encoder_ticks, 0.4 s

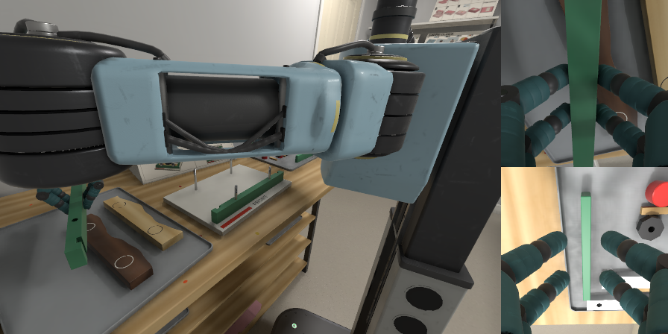R joints 28 132 -53 130 111 -56 22, 268 -460 115, 0 0 -100, 96 -30 0, 25, tips 19 -21 131, 19 20 131, -19 21 131, -19 -21 131. L joints 91 51 -91 78 -90 89 -93, 553 315 123, 1 1 -100, -51 -86 -1, 13, tips 19 14 130, 19 -15 131, -19 -15 131, -19 14 130. Torso joints 705. Base. Camera 76 522 376, 38 -84 -39, -90 -43 4
2371,3547,1446,3526,3311,1412,2299,25,19,-21,131,19,20,131,-19,21,131,-19,-21,131,3080,2624,1014,2939,1022,3064,986,13,19,14,130,19,-15,131,-19,-15,131,-19,14,130,705,0,0,2048

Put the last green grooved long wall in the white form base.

2371,3548,1445,3526,3311,1412,2298,25,19,-21,131,19,21,131,-19,21,131,-19,-21,131,3090,2515,1034,3041,1032,3090,943,0,19,-15,112,19,29,96,-19,29,96,-19,-29,96,705,0,0,2048
